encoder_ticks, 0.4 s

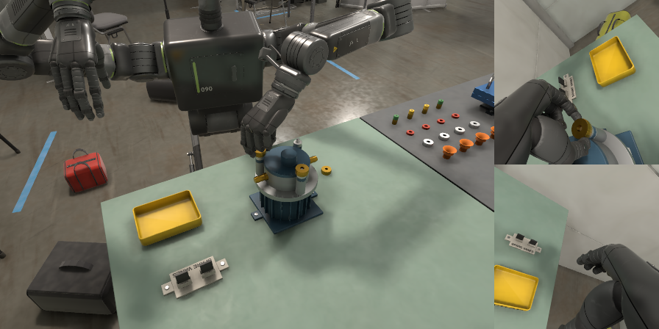R joints 135 58 -76 111 -86 102 -127, 435 -249 1129, 0 0 -100, 100 0 0, 96, tips 15 -12 123, 21 106 124, 4 106 125, -13 107 122, -28 104 102. L joints -49 141 75 106 114 -52 0, 480 54 978, 0 1 -100, -45 90 1, 12, tips 14 -28 124, 16 -66 125, 7 -43 71, -10 -40 63, -21 -39 57. Torso joints 174. Base. Camera 1037 -51 1417, -76 10 -65, 17 98 -5
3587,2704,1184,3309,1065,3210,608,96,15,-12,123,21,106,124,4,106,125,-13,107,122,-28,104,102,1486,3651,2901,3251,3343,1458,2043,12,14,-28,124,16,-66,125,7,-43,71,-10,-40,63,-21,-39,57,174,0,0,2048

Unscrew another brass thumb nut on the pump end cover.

3587,2703,1184,3308,1065,3210,607,96,15,-12,123,21,106,124,4,106,125,-13,107,122,-28,104,102,1607,3719,2813,3356,3066,1405,2736,0,16,-38,121,16,-58,123,7,-43,66,-10,-40,59,-21,-39,53,174,0,0,2048
